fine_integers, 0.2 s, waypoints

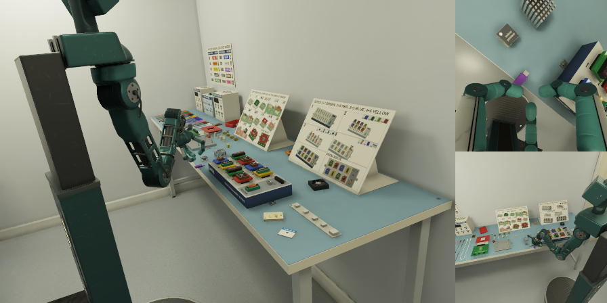R 423 184 56, 40 -18 -90, -6 -98 17, 27, tips 0 -23 136, 19 11 136, -18 11 135. Base. Camera -222 -962 509, 55 77 -32, 79 -61 -11
42306,18391,5573,28966,-297,6150,2749,0,-2257,13594,1927,1113,13580,-1847,1066,13546,0,0,0

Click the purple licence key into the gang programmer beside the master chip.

41299,16721,5739,26371,1625,8503,2799,0,-2235,13614,1880,1064,13574,-1922,1152,13603,-4,0,-1
